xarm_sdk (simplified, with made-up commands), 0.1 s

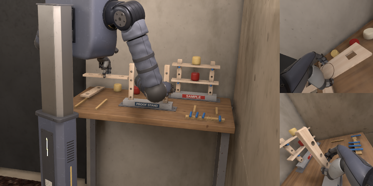R 562 -105 111, 79 37 -49, 43 -90 2, 22, tips 15 27 124, 23 65 125, 5 65 125, -10 43 56, -22 42 51. L 541 330 133, 0 0 -100, -91 -42 0, 52, tips 15 -13 124, 24 -80 125, 7 -80 125, -10 -43 56, -22 -42 51. Base. Camera -997 -1102 585, 77 58 -26, 61 -79 3
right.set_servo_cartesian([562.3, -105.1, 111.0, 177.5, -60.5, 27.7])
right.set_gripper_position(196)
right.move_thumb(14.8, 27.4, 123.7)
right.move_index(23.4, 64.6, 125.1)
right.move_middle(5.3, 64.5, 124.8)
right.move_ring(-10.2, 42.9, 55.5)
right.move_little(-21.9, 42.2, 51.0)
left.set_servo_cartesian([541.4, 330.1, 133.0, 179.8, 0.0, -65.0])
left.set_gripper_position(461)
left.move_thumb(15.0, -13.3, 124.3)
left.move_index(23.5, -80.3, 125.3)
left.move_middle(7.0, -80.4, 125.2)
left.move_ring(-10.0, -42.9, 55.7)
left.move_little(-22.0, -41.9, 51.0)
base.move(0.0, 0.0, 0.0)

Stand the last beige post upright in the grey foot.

right.set_servo_cartesian([562.7, -105.6, 106.6, 177.5, -60.4, 27.8])
right.set_gripper_position(68)
right.move_thumb(18.0, 54.0, 114.5)
right.move_index(21.6, 49.9, 120.1)
right.move_middle(5.1, 50.8, 118.9)
right.move_ring(-10.4, 43.2, 55.2)
right.move_little(-21.2, 41.4, 51.6)
left.set_servo_cartesian([541.2, 330.1, 133.4, 179.8, 0.0, -65.0])
left.set_gripper_position(332)
left.move_thumb(16.6, -43.3, 117.4)
left.move_index(22.1, -66.4, 123.3)
left.move_middle(7.3, -65.5, 121.4)
left.move_ring(-10.3, -42.3, 55.9)
left.move_little(-21.4, -41.5, 50.9)
